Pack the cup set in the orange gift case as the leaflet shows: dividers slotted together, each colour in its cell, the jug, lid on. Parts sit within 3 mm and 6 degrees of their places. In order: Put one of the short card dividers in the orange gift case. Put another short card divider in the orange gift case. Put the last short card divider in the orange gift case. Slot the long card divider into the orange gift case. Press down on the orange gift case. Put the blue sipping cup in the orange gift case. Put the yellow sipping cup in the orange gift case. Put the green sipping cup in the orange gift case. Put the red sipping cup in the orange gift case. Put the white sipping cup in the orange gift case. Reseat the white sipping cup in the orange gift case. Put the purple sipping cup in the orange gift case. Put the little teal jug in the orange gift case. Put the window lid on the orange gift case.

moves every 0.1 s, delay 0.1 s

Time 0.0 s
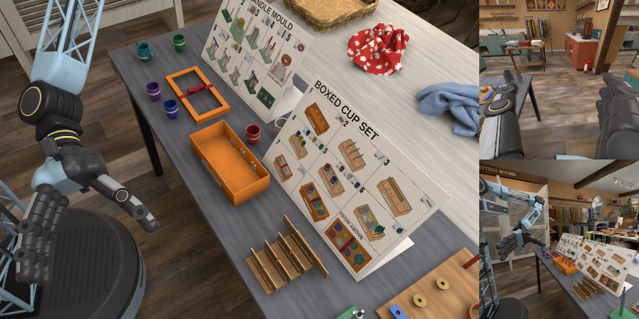C553 R440633311542520411409507459152t500408676i530590678m500590678r470590678e423555468

hold
B505500505
B518500518
B535501535
R503501502 B547502547
B551502551
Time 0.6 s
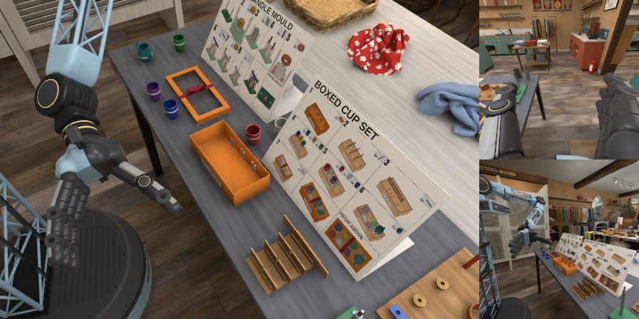C553 R457633323549520415413507451152t500408676i530590678m500590678r470590678e427555478

R500499501 B545502545
B532501533
R499500499 B515500515
R497500497
hold
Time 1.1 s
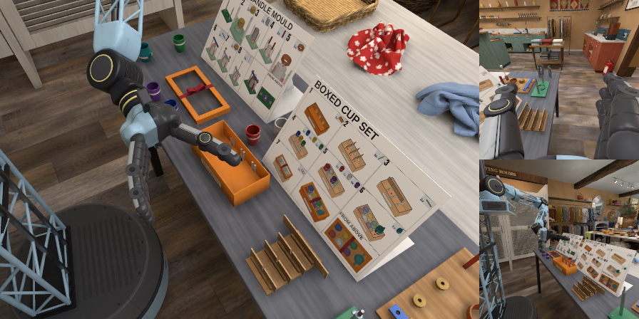C553 R475633339556520420418507444152t500408676i530590678m500590678r470590678e430555491

hold
hold
hold
hold
hold
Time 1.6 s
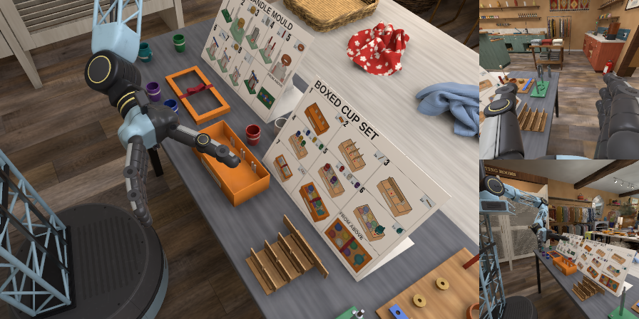C553 R475633339557520420418507444152t500408676i530590678m500590678r470590678e430555491

hold
R502498502503504496500t500502500i500498500m500498500r500498500
R504495505506508491500t500505500i500495500m500495500r500495500
R507493507511514486500t500508500i500492500m500492500r500492500
R507492508515519482500t500510500i500490500m500490500r500490500
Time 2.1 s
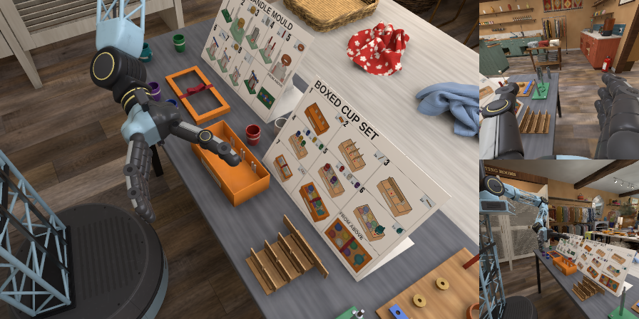C553 R476632340551521416414520453148t500413676i530584679m500584679r470584679e431548491

R508492507518522479500t500510500i500490500m500490500r500490500
R508492507519523478500t500509499i500490499m500490499r500490499
R509491507520523479500t500507499i500490499m500490499r500490499
R509491508520523480500t500506500i500490500m500490500r500490500e518435474
R508490507519524480500t500506500i500490500m500490500r500490500e515440473
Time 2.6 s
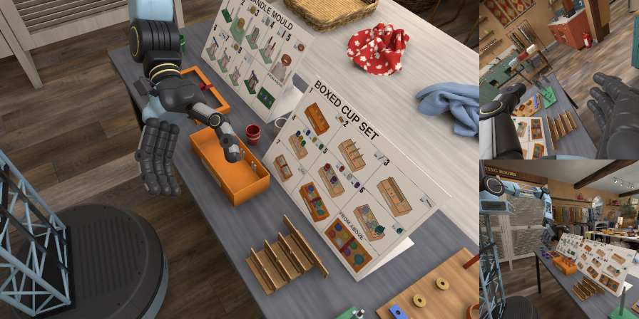C553 R479628344527535410420560500119t500426676i530568678m500568678r470568678e438520484

R509489507518524481500t500507500i500489500m500489500r500489500e512445472
R509487508518524482500t500509500i500489500m500489500r500489500e512441465
R510486507518524482500t500509499i500489500m500489500r500489500e513436457
R510484505519525483500t500509499i500489500m500489500r500489500e512434449
R510481505519526483500t500509500i500488500m500488500r500488500e508435446
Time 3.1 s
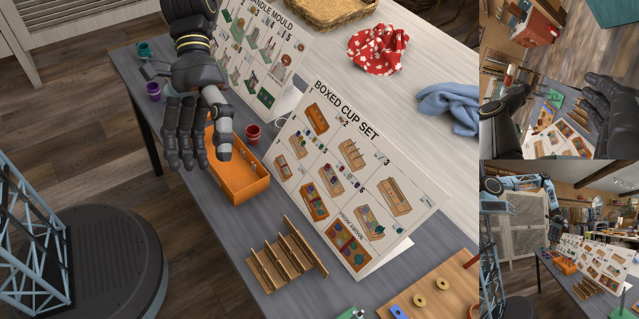C553 R484622348506557418453574548091t500437676i530551678m500551678r470551678e443491467

R511478505519527484500t500510500i500488500m500488500r500488500e504437442
R513476504520528484500t500511500i500488500m500488500r500488500e500440441
R515473501521528485500t500510500i500488500m500488500r500488500e497443436
R516471498520527486500t500510500i500489500m500489500r500489500e495444429
R517468494520527487500t500511500i500489500m500489500r500489500e492449427
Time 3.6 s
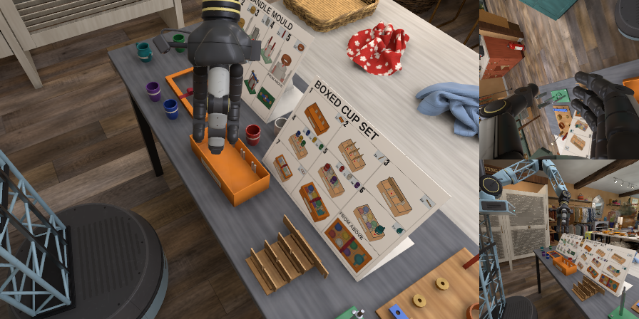C553 R490611351492581442504558581059t500451676i530533678m500533678r470533678e442463438

R520464488520528487500t500512500i500489500m500489500r500489500e489458434
R522462481521529486500t500512500i500488500m500488500r500488500e489468443
R523463474521529487500t500512500i500489500m500489500r500489500e493477449
R522468469521529488500t500512500i500495500m500495500r500495500e500488455
R522479468520527489500t500512500i500496500m500496500r500496500e507497460
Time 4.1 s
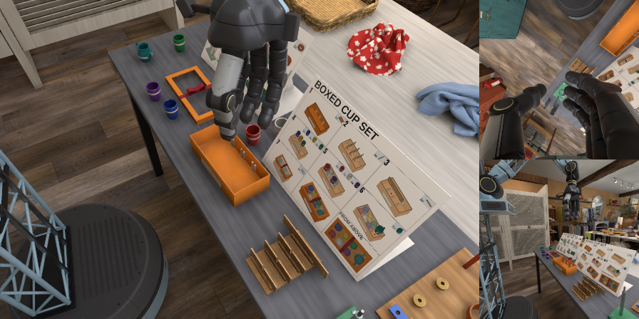C553 R501593342493597476555523580027t500468676i530518678m500518678r470518678e438448412

R521489470518525489500t500512500e509501458
R519500474516522490500t500502500i500499500m500499500r500499500e510504456
R516507477514520491500t500506498i500496499m500496499r500496499
R513511482511517493500t500502500i500499500m500499500r500499500
R510511488508513495500t500505500i500501500m500501500r500501500
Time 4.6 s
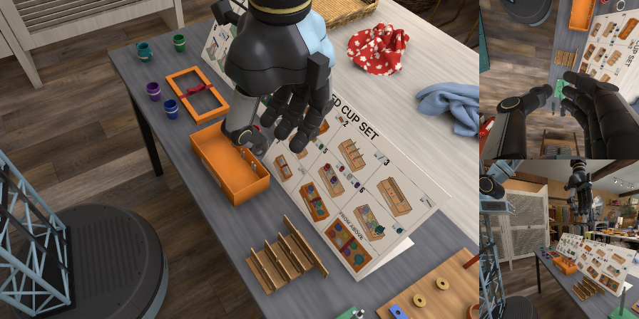C553 R511593330506600502583494556014t500478675i530515678m500515678r470515678e443451393

R505509495505507497500i500501500m500502500r500502500
Rt500503499i500499499m500499499r500499499
Rt500508496i500495498m500495498r500495498
Rt500499500i500501500m500501500r500501500
Rt500504499i500499500m500499500r500499500
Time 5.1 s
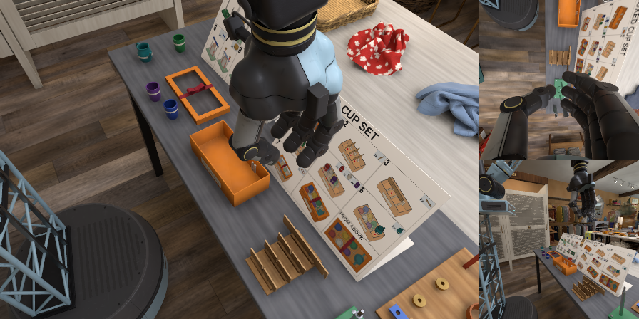C553 R513595328509599505586489550007t500484674i530513677m500513677r470513677e444452389

Rt500507498i500497499m500497499r500497499
Rt500509497i500495499
Rt500506498i500497499
R500503500t500493504i500505502m500504502r500504502
R500507500t500492504r500505502e501507501
